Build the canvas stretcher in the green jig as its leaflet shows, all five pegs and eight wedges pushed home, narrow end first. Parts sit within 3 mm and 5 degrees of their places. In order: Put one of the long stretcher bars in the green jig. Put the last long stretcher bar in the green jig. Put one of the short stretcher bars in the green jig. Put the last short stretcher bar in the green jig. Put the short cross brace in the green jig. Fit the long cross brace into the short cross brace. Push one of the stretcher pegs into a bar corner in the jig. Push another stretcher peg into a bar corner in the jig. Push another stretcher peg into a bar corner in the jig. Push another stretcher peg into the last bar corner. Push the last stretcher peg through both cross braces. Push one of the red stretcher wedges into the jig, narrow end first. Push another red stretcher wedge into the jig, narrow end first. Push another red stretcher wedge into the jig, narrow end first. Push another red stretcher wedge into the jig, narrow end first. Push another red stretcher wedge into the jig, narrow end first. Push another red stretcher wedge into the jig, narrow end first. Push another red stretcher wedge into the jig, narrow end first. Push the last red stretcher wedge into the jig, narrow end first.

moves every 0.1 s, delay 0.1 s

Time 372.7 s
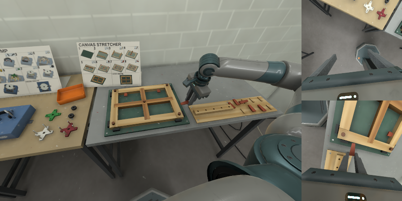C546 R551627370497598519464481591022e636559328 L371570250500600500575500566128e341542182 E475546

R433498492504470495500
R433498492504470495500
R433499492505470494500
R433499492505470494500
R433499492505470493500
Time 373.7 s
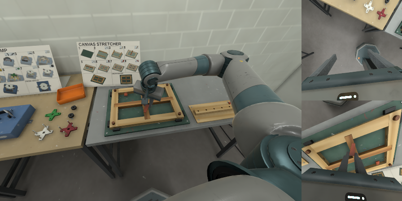C546 R493627363495596529404488526022e582564363 L371569250500600500575500566128e341541182 E475546

R435500493505471492500
R442507493505474493500
R452514494504478494500
R469522496503486497500
R485524498502493499500
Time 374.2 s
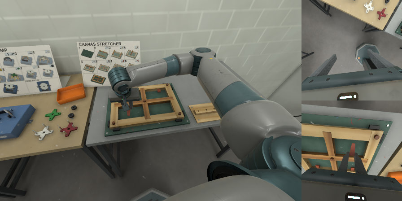C546 R467630361495594533401499487022e553563367 L372569250500600500575500566128e341541182 E475546

R496518499
hold
hold
hold
hold
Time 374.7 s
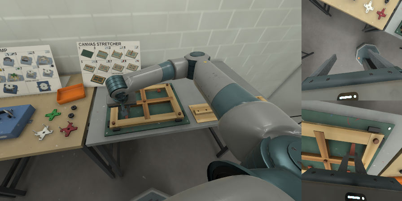C546 R465636360494594534401500483022e548567366 L372569250500600500575500566128e341541182 E475546

hold
hold
R503499500
hold
hold
hold
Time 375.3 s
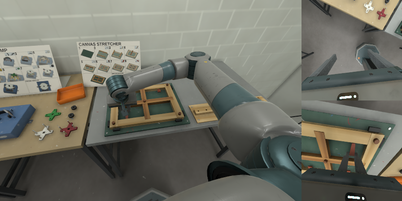C546 R465636361494594534401500483022e549567367 L372569250500600500575500566128e341541182 E475546

R501499500500500499500
hold
hold
hold
R502499495
R503498492
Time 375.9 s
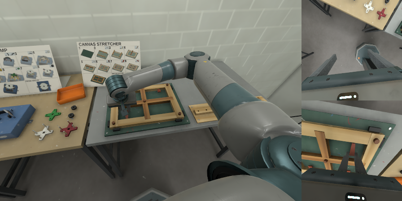C546 R465636361495594534401501483022e548567367 L372569250500600500575500566128e341541182 E475546

R503497491
R502496495
R501496497
R501496499499500500500
R502498498497500500500
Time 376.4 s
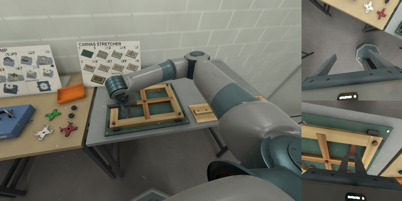C546 R465635358495594534401501483022e548567367 L372569250500600500575500566128e341541182 E475546

R502499498495500499500
R502502498493500499500
R501504498491500498500
R501505498488500498500
R501505498487500498500
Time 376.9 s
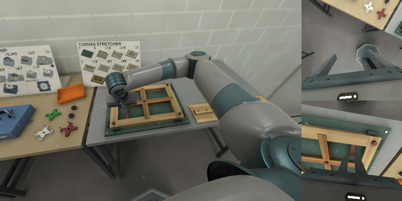C546 R466635358496596527401501483022e549567367 L372569250500600500575500566128e341541182 E475546

R502506497486500498500
R502506496487500498500
R502504496491500499500
hold
hold
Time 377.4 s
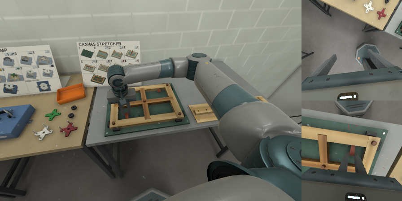C546 R466638357499600508401501483022e550568366 L372569250500600500575500566128e341541182 E475546

hold
hold
R502502496496500499500
R502504494493500499500
R503503491493500499500
R503501492
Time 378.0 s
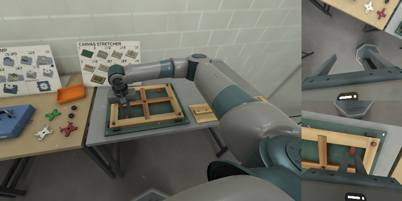C546 R466639356500600503401501483022e550570366 L372569250500600500575500566128e341542182 E475546

R503499492
R502499493
R502499494
R502499495
hold
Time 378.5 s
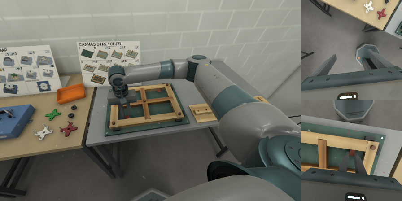C546 R466639353500600500401500483022e550570366 L372569250500600500575500566128e341542182 E475546

hold
hold
hold
R501499497500499500510
R501499497499499500508
hold
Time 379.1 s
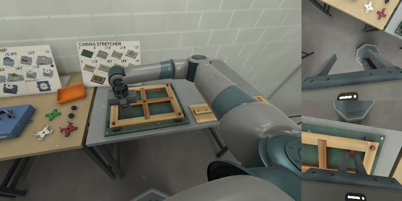C546 R467639352500600500401500483023e550570366 L372569250500600500575500566128e341542181 E475546

hold
hold
R502500500
hold
hold
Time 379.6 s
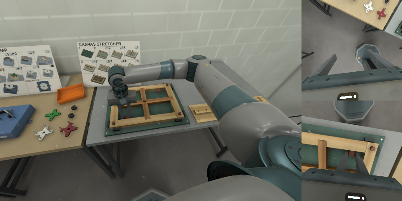C546 R467639352500600499402500482030e550570366 L372569250500600500575500566128e341541182 E475546

R501499500
hold
R501496500
R501484499
R503470499501501500500
R514468500501506500500e512479503
R529475501500512500500
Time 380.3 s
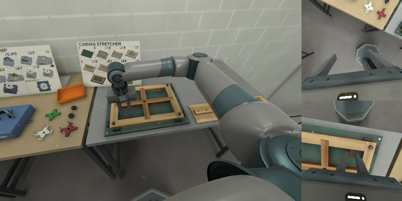C546 R467633352500600500401500483030e550568366 L372569250500600500575500566128e341542182 E475546

R547487503500520500500
R560494503500526500500
R568498504500530500500
R571499503499531500500
R571500503499531500500
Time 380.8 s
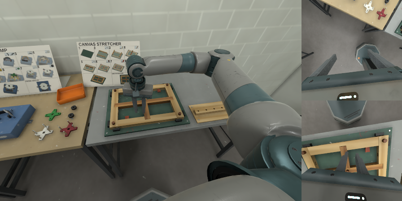C546 R489628353500600500401500517030e570564365 L372569250500600500575500566128e341541182 E475546

R571500503499531499500
R571499503500531499500
R571499503500531499503e569493469
R571500503500531500500e567490464
R571500503499531500500
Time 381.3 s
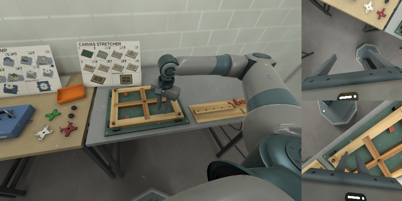C546 R519628355500600500420500560033e601563355 L371569250500600500575500566128e341542182 E475546

R571499503499531499500
R571499504500531499500
R571499504500531499500
R571500503500531500500
R571499503500531500500
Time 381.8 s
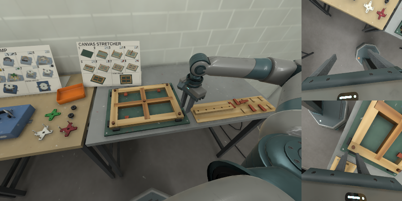C546 R549628357500600500456500590033e629559335 L371569250500600500575500566128e341541182 E475546

R570499503500531499500
R570499503500531499500
R570499503500531499500
R571499504500531500500
R571499503500531499500
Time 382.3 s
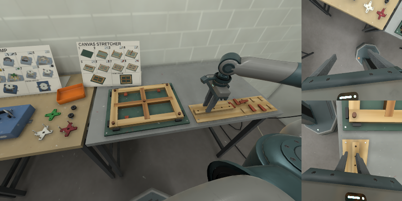C546 R579628359499600500501500600033e647554311 L371569251500600500575500566128e340541182 E475546

R570500503500531499500
R570499503500531499500e515491460
R570499503500532499500e512492463
R570499503500531500503e510494466
R571500503500531499500e508495470
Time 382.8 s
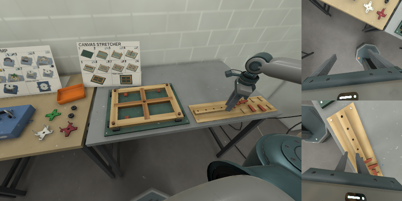C546 R610629361499600499547501588033e655549292 L371569251500600500575500566128e340542182 E475546

R570499503501531499500e506496475
R570499503501531499500e504496481
R570498503500531499500e503496485
R570499503500531499500e502500490
R570499503500531499500
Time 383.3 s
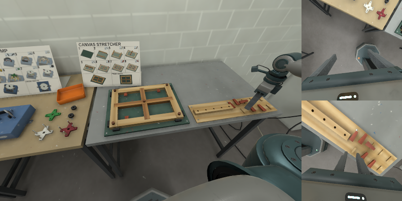C546 R640629363499600499582501558036e657547281 L371569251500600500575500566128e340542182 E475546

R568502503500530499500
R564505503500528499500
R548513502500521499500
R530520501501514499500
R514517500
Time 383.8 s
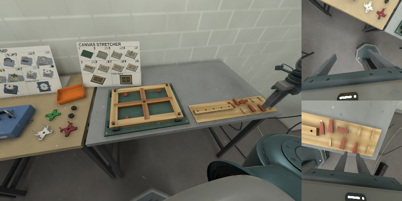C546 R666632364498600499598502521036e657548282 L371569251500600500575500566128e340542182 E475546

hold
hold
R499499499500500499500
hold
hold
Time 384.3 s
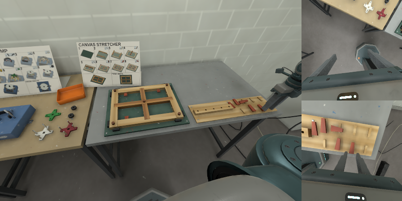C546 R669635364500600500599500517036e657548283 L371569251500600500575500566128e340542182 E475546

hold
hold
hold
R499499498
R498499498
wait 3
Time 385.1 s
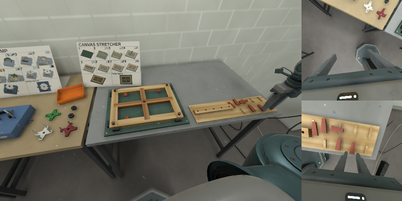C546 R668636364500600500599500517036e657548283 L371569251500600500575500566128e340542182 E475546

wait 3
R500504499
R500509499
R500513499
R500512499
R500508499
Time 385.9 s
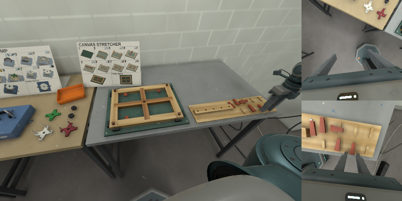C546 R668639364500600500598500517036e657548283 L371569251500600500575500566128e340542182 E475546

hold
hold
hold
R500498499500500500483
hold
hold
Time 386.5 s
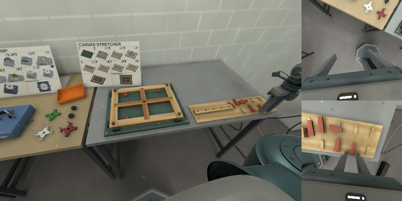C546 R668641364500600499598500517023e656548284 L371569251500600500575500566128e340542182 E475546

hold
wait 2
R500484499
R498469499501499500500
R491461499501495500500e502497489
R480465499502488500500e502498488
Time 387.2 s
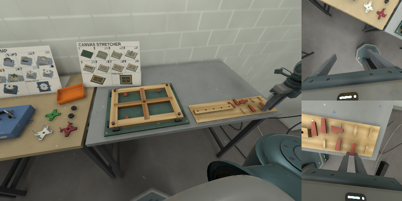C546 R668634364500600500598500518022e657548283 L371569251500600500575500566128e340542182 E475546

R464478500502478500500e502501490
R451489501503471500500
R442496502504466500500
R440499502504464500500
R439499501504463500500
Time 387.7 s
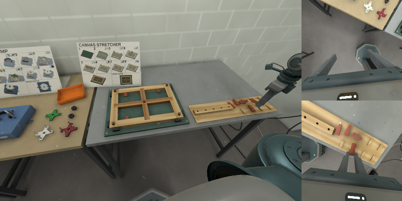C546 R650628365500600504585498552022e657548279 L371570251500600500575500566128e340542182 E475546

R439498501504463499500
R439498502504464499500e499505508
R440499501504464498500
R440499501504464498500
R440499501505464498500
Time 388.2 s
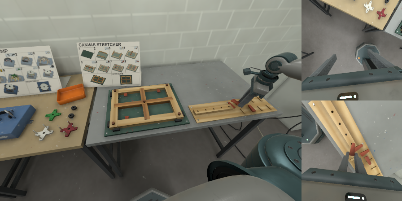C546 R624627366499599510545492589022e657548281 L371570251500600500575500566128e340542182 E475546

R440499501505464497500
R440499502505464497500
R440499502505464496500
R440499502505464495500
R440499501505464495500
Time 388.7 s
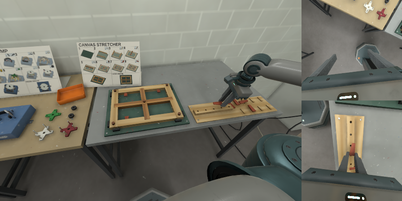C546 R598627367497599516492484598022e655549291 L371570251500600500575500566128e340542182 E475546

R440499501505464495500
R440499501505464494500
R440499501505464494500
R440499502505465493500
R440499502506465493500
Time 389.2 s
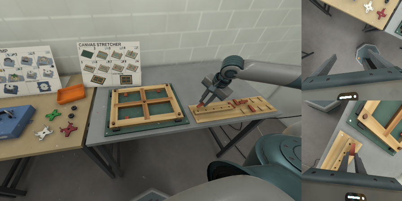C546 R572627368496598522440480578022e648553308 L371570251500600500575500566128e340542182 E475546

R440499501506465492500
R440498501506465492500e463511551
R440498501506465492500
R441498502506465491500
R440499502506465491500
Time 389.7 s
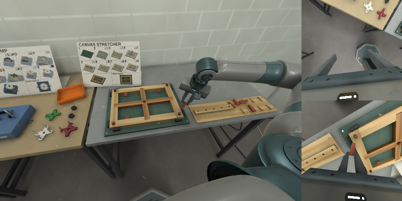C546 R546627369495596528408485535022e634558330 L371569250500600500575500566128e341542182 E475546

R441500501506466490500
R445506501506468491500
R452514501505472492500
R468521500504481494500
R483524500502490497500
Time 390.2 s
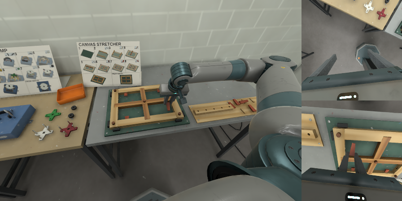C546 R522630370494594533401498487022e613563348 L371569250500600500575500566128e341542182 E475546

R495519499
hold
hold
hold
hold
hold
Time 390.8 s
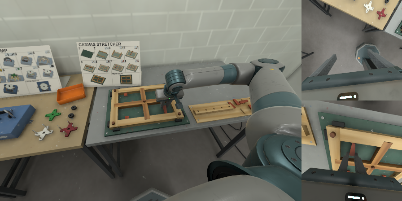C546 R520636370494594534402500482022e608567351 L371569250500600500575500566128e341542182 E475546

hold
R502499500
hold
hold
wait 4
R501499495
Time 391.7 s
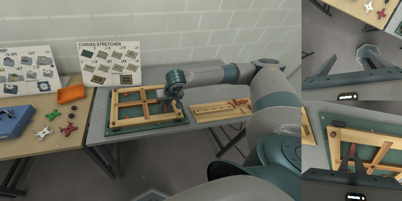C546 R520636370494594534402500482022e609566351 L371569250500600500575500566128e341542182 E475546

R502498491
R502497491
R501496495
R501496498500500499500
R501496499
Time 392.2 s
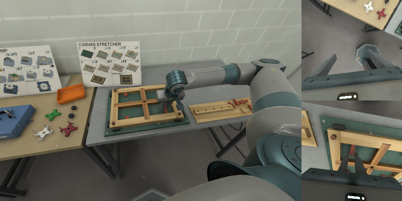C546 R520635368494594534402500482022e609566351 L371569250500600500575500566128e341542182 E475546

R501498498498500499500
R501500497496500499500
R501502497493500499500
R501503498490500499500
R501505498488500499500
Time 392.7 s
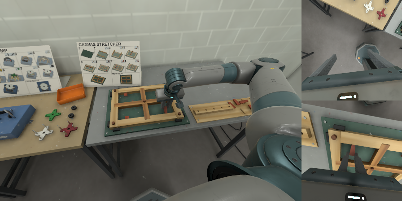C546 R520635367496596529402501482022e608566351 L371569250500600500575500566128e341542182 E475546

R501506497487500498500e495495504
R501506496487500498500e491496505
R501506495487500497500
R501504496490500498500
hold
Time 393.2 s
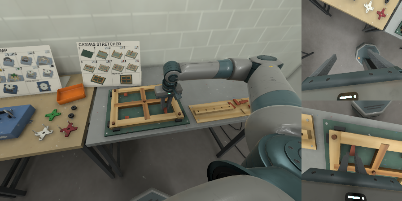C546 R520637367499600510402500482022e606564352 L371569250500600500575500566128e341542182 E475546

hold
R501500498
hold
hold
R501502496496500499500
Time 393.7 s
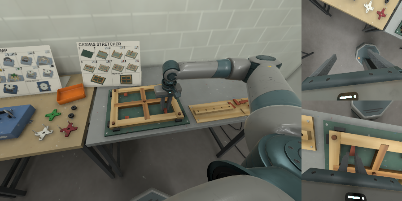C546 R520638366499600507402500482022e605564353 L371569250500600500575500566128e341542182 E475546

R502503493493500499500
R502503491
R502501492497500500500
R502500492
R502500493
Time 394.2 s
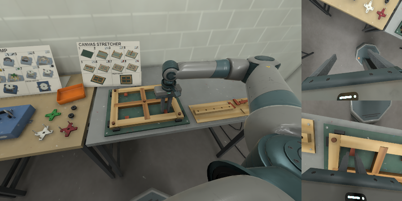C546 R521639364500600500402500482022e605565353 L371569250500600500575500566128e341542182 E475546

R502499494
R502499495
R501499496
hold
hold
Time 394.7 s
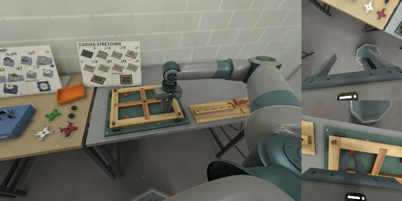C546 R521639362500600501402500482022e606565352 L371569250500600500575500566128e341542182 E475546

hold
R501500497499500500510
R501500497499500500508
hold
hold
hold
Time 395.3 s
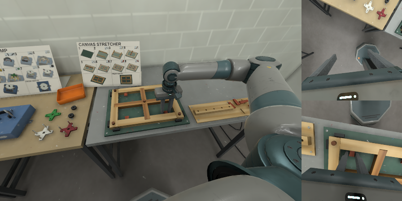C546 R521639362500600500402500482030e606565353 L371569250500600500575500566128e341542182 E475546

R500499500
hold
hold
R501483499
R502470500500501500500
